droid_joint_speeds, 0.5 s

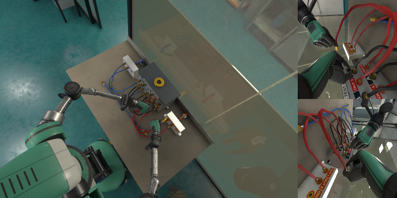R joints 109 34 -128 92 22 -6 19, 633 -55 189, 81 0 -59, 0 100 -1, 0, tips 15 36 124, 16 57 124, 7 45 63, -10 43 56, -22 42 51. L joints 79 44 -90 89 71 -20 -56, 645 95 168, 81 2 -59, -2 100 1, 6, tips 15 -32 124, 15 -62 126, 7 -43 74, -10 -40 65, -22 -39 57. Torso joints 334. Base. Camera 316 -166 1354, 28 24 -93, 81 -58 9

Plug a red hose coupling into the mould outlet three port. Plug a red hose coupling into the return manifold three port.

[-0.08, 0.47, -0.03, 0.13, -0.17, 0.19, -0.17, 1.00, 0.000, -0.002, 0.001, 0.000, 0.000, 0.000, 0.000, 0.000, 0.000, 0.000, 0.000, 0.000, 0.000, 0.000, 0.000, -0.17, -0.40, 0.18, -0.09, -0.69, -0.20, 0.57, 0.93, 0.000, 0.000, 0.000, 0.000, 0.000, 0.000, -0.002, -0.002, 0.000, 0.000, 0.000, 0.000, 0.000, 0.000, 0.000, 0.000, 0.000, 0.000, 0.000]
